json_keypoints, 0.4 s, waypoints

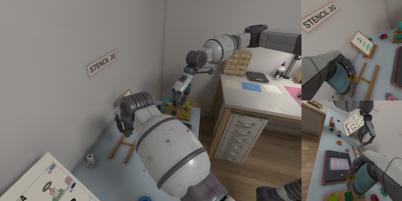R 639 -301 131, -2 0 -100, 67 74 -1, 18, tips 22 37 153, 34 77 154, 9 74 154. L 877 -52 132, 9 0 -100, -69 72 -6, 18, tips 21 -36 153, 35 -75 155, 8 -73 154. Base. Camera 694 402 625, 13 -81 -57, -99 -16 1
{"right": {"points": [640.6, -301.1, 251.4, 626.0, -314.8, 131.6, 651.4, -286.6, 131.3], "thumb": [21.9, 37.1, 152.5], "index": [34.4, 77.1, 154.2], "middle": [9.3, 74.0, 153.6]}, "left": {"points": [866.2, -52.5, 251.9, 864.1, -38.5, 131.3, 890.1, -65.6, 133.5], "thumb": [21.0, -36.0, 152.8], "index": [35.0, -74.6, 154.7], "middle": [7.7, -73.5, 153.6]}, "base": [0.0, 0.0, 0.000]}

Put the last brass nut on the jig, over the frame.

{"right": {"points": [654.5, -255.2, 223.3, 646.3, -263.7, 103.3, 657.4, -244.0, 103.3], "thumb": [26.4, 69.5, 140.3], "index": [30.2, 55.4, 145.4], "middle": [8.7, 61.6, 148.2]}, "left": {"points": [747.2, -84.3, 253.0, 743.4, -77.7, 132.7, 763.4, -88.0, 133.6], "thumb": [25.5, -71.6, 139.1], "index": [30.7, -55.3, 146.9], "middle": [7.5, -58.1, 146.2]}, "base": [0.0, -0.2, 0.000]}
